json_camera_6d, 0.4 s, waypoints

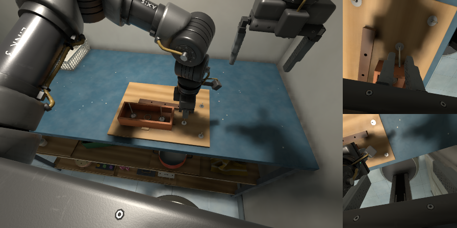R 202 -119 345, 0 58 81, 98 18 -13, 110. L 53 -5 563, 0 58 81, -13 80 -58, 18. Camera 540, 0 -58 -81
{"right": {"position": [0.202, -0.119, 0.345], "rotation": [0.220, -0.793, 0.568, 0.976, 0.178, -0.129], "gripper": 0.110}, "left": {"position": [0.053, -0.005, 0.563], "rotation": [0.991, 0.107, -0.075, -0.131, 0.805, -0.579], "gripper": 0.018}}

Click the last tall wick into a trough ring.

{"right": {"position": [0.200, -0.120, 0.346], "rotation": [0.219, -0.793, 0.568, 0.976, 0.177, -0.129], "gripper": 0.110}, "left": {"position": [0.052, 0.024, 0.604], "rotation": [0.991, 0.103, -0.080, -0.131, 0.806, -0.578], "gripper": 0.018}}
